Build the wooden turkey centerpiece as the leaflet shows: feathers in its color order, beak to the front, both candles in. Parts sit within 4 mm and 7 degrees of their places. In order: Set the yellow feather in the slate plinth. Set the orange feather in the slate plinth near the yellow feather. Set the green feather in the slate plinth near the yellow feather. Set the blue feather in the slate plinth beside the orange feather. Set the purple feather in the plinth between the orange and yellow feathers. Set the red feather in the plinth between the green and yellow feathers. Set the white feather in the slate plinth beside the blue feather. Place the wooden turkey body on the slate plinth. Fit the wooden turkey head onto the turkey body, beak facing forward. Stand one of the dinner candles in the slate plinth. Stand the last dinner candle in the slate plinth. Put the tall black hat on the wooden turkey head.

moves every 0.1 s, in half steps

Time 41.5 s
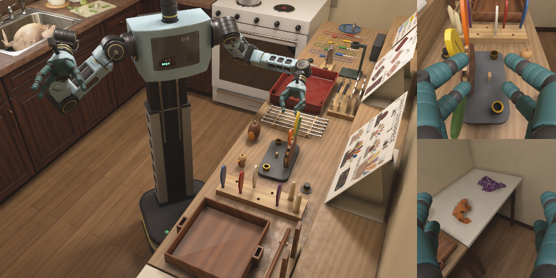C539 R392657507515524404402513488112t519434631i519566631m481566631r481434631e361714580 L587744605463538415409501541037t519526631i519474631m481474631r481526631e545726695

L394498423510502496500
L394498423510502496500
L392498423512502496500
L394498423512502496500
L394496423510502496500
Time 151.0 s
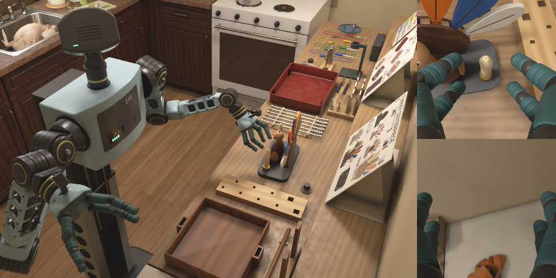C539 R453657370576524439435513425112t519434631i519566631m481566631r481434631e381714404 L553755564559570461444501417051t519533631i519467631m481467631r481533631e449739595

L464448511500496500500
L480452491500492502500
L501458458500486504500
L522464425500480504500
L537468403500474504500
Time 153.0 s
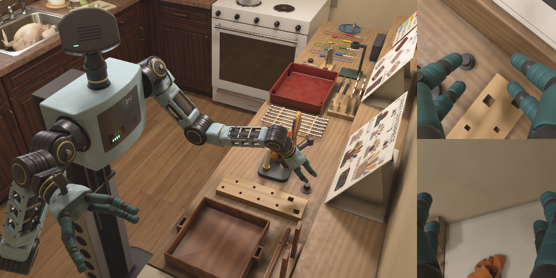C539 R453657370576524439435513425112t519434631i519566631m481566631r481434631e381714404 L590757522558580514524500403051t519533631i519467631m481467631r481533631e493729550

L514602572498474506500e505502520
L516588562500478504500
L513570546500484504500
L509548530
L504528516
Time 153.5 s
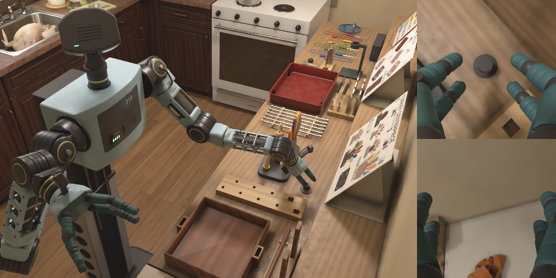C539 R453657370576524439435513425112t519434631i519566631m481566631r481434631e381714404 L594774532553582522537501407051t519533631i519467631m481467631r481533631e494728553

L500512508
hold
hold
hold
L502506504
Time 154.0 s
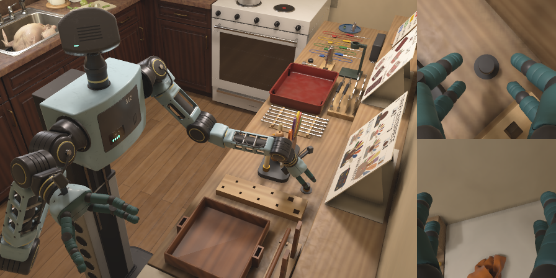C539 R453657370576524439435513425112t519434631i519566631m481566631r481434631e381714404 L594775533553582521537501407051t519533631i519467631m481467631r481533631e495728553

L508514506
L516526510
L522534513498500498500
L526542515
L526542515
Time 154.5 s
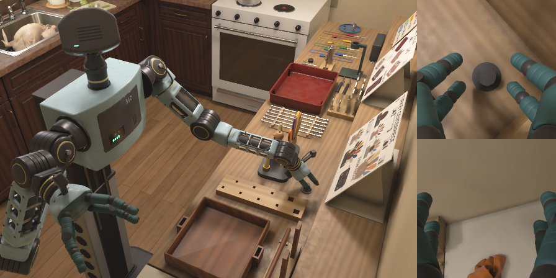C539 R453657370576524439435513425112t519434631i519566631m481566631r481434631e381714404 L599782535553582521537500407051t519533631i519467631m481467631r481533631e498725552

L522532511
L514522508498500500500
hold
hold
hold
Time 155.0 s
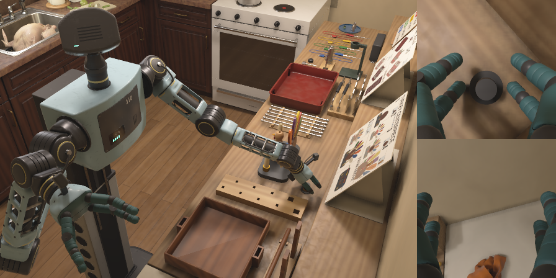C539 R453657370576524439435513425112t519434631i519566631m481566631r481434631e381714404 L601786536553582521537499407051t519533631i519467631m481467631r481533631e503719550

hold
hold
L498500502m500507500r500493500
Lm500506501r500494502
Lm500506501
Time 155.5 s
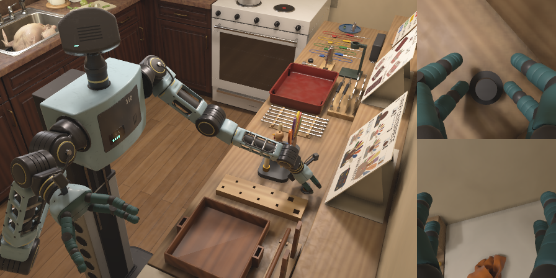C539 R453657370576524439435513425112t519434631i519566631m481566631r481434631e381714404 L601786536553582521537499407051t519533631i519467631m481472632r481528632e503719550

Lm500506501r500494501
Lm500507500r500492500
Lm500508500r500491500
Lm500508500r500491500
Lm500508499r500491499
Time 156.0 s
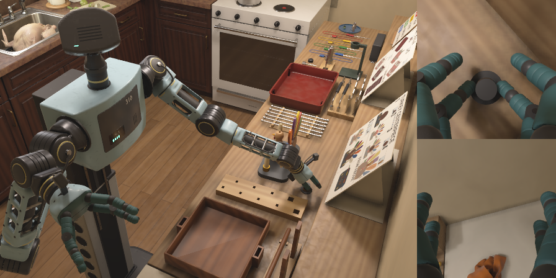C539 R453657370576524439435513425112t519434631i519566631m481566631r481434631e381714404 L601786536553582521537499407051t519533631i519467631m481480633r481520633e503719550

Lm500509499r500490498
Lm500509498r500490497
Lm500509498
hold
hold
